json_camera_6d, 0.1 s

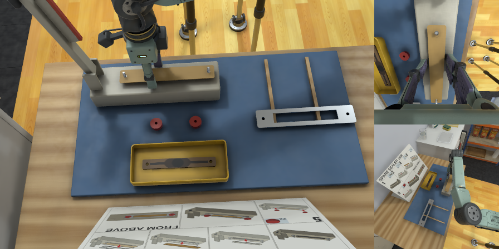R -80 -118 816, 6 41 91, -3 -91 41, 44. Camera 1580, -6 -41 -91
{"arm": {"position": [-0.080, -0.118, 0.816], "rotation": [-0.998, 0.051, 0.041, -0.029, -0.910, 0.415], "gripper": 0.044}}

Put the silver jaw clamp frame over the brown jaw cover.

{"arm": {"position": [-0.080, -0.123, 0.805], "rotation": [-0.998, 0.050, 0.041, -0.028, -0.910, 0.415], "gripper": 0.058}}
